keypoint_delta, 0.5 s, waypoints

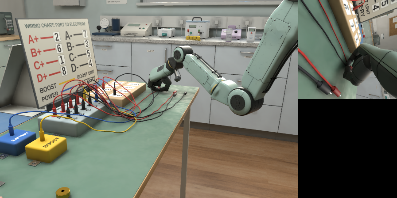R 60 361 1268, 14 85 51, -96 0 27, 0, tips 22 47 129, 25 67 130, 8 52 88, -13 49 78. Base. Camera 1084, 0 30 95, 100 -1 0

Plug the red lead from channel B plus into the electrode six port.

R503496479501500500501501500t500505497i500494499m500500493r500501493 B500500500
